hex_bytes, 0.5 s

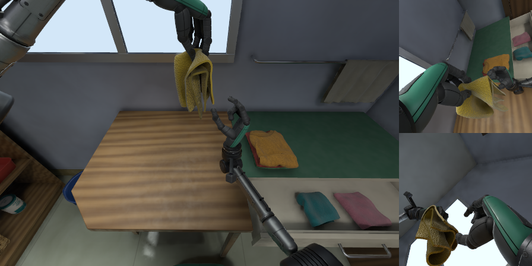R 67 265 377, -62 -72 32, 76 -64 4, 27, tips 15 18 124, 15 76 125, 6 44 74, -10 40 66, -21 39 60. L -9 133 390, 8 100 4, -84 9 -53, 0, tips 15 -44 123, 28 -56 126, 3 -58 126, -12 -51 122, -28 -52 109. Base. Head 0 41. Camera 1376, 0 70 71, 100 0 0

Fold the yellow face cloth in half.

8387EC98776A8878D3BCD8008218078017E18068008008008008008007FE8007F1800800800800800800FFF800800800800800800800800800800800800800800800800800800800800
